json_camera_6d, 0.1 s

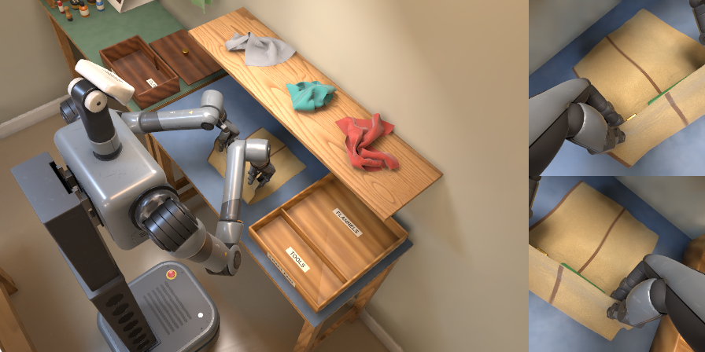R -42 15 1618, -43 67 61, 67 -23 71, 0, tips 16 40 124, 24 49 125, 6 49 126, -13 47 121. L -151 -102 1691, -32 77 55, -72 18 -67, 0, tips 14 -40 123, 24 -49 125, 6 -50 126, -13 -48 121. Base. Camera 2259, 5 -57 -82
{"right": {"position": [-0.042, 0.015, 1.618], "rotation": [-0.613, -0.709, 0.349, 0.666, -0.226, 0.710], "gripper": 0.000, "thumb": [0.016, 0.040, 0.124], "index": [0.024, 0.049, 0.125], "middle": [0.006, 0.049, 0.126], "ring": [-0.013, 0.047, 0.121]}, "left": {"position": [-0.151, -0.102, 1.691], "rotation": [0.615, 0.608, -0.502, -0.722, 0.179, -0.668], "gripper": 0.000, "thumb": [0.014, -0.040, 0.123], "index": [0.024, -0.049, 0.125], "middle": [0.006, -0.050, 0.126], "ring": [-0.013, -0.048, 0.121]}, "base": [0.000, 0.000, 0.000]}

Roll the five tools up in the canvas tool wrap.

{"right": {"position": [-0.033, 0.016, 1.628], "rotation": [-0.607, -0.711, 0.355, 0.649, -0.185, 0.738], "gripper": 0.000, "thumb": [0.021, 0.074, 0.107], "index": [0.022, 0.029, 0.114], "middle": [0.006, 0.038, 0.119], "ring": [-0.012, 0.047, 0.121]}, "left": {"position": [-0.145, -0.103, 1.702], "rotation": [0.616, 0.610, -0.499, -0.701, 0.137, -0.700], "gripper": 0.000, "thumb": [0.021, -0.072, 0.107], "index": [0.022, -0.029, 0.115], "middle": [0.006, -0.038, 0.120], "ring": [-0.012, -0.048, 0.121]}, "base": [0.000, 0.000, 0.000]}
